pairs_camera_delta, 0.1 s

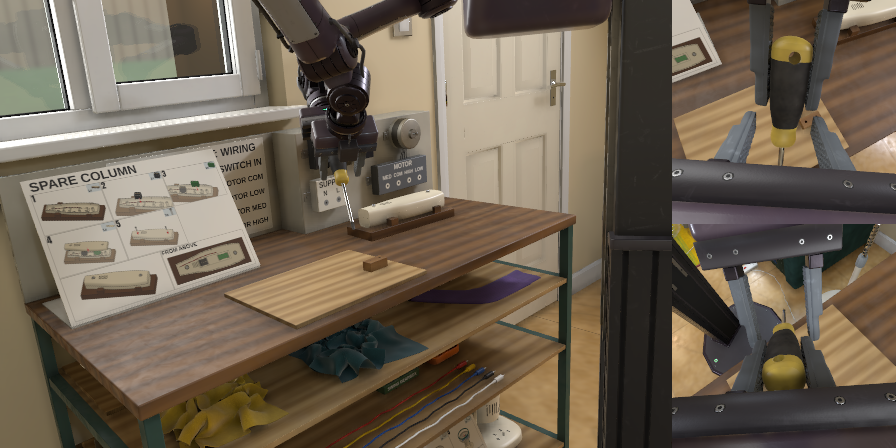R 2 -126 1155, 19 85 -50, -98 15 -11, 33. L 9 -101 1131, -6 57 82, 98 -12 16, 55. Base. Camera 1182, -8 -96 -26

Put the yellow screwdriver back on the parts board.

R: position x=+0 y=+0 z=+0 grip=-32 | L: position x=+0 y=+4 z=+5 rotation rx=+0.1 ry=-0.1 rz=+0.0 | base forward=+0 left=+0 turn_left=+0.0
